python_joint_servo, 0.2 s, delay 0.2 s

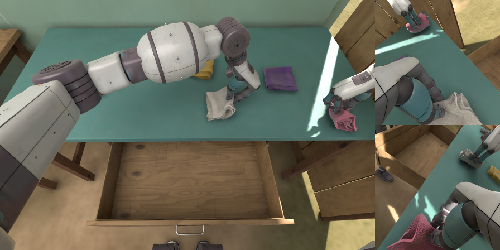R joints 40 66 -18 91 90 -88 -82, 572 -560 873, 0 -25 -97, 0 97 -25, 5, tips 21 36 154, 30 61 154, 6 64 156. L joints 84 14 -77 91 71 -73 -18, 619 -181 874, 0 23 -97, 0 97 23, 4, tips 19 -39 154, 29 -64 155, 5 -63 155. Torso joints 491. Base. Head 0 60. Camera 175 0 1439, 50 0 -87, 0 -100 0
right.servo_j([0.691, 1.160, -0.315, 1.588, 1.572, -1.541, -1.429])
right.gripper.move(0.005)
right.move_thumb(0.021, 0.036, 0.154)
right.move_index(0.030, 0.061, 0.154)
right.move_middle(0.006, 0.064, 0.156)
left.servo_j([1.472, 0.242, -1.346, 1.589, 1.237, -1.276, -0.315])
left.gripper.move(0.004)
left.move_thumb(0.019, -0.039, 0.154)
left.move_index(0.029, -0.064, 0.155)
left.move_middle(0.005, -0.063, 0.155)
torso.move(0.491)
base.move(0.000, 0.000, 0.000)
head.move(0.001, 1.052)

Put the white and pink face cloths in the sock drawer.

right.servo_j([0.715, 1.192, -0.293, 1.622, 1.608, -1.587, -1.393])
right.gripper.move(0.000)
right.move_thumb(0.024, 0.061, 0.147)
right.move_index(0.029, 0.049, 0.149)
right.move_middle(0.007, 0.054, 0.151)
left.servo_j([1.509, 0.270, -1.317, 1.641, 1.276, -1.325, -0.293])
left.gripper.move(0.000)
left.move_thumb(0.023, -0.064, 0.146)
left.move_index(0.029, -0.050, 0.150)
left.move_middle(0.007, -0.056, 0.152)
head.move(0.001, 1.055)
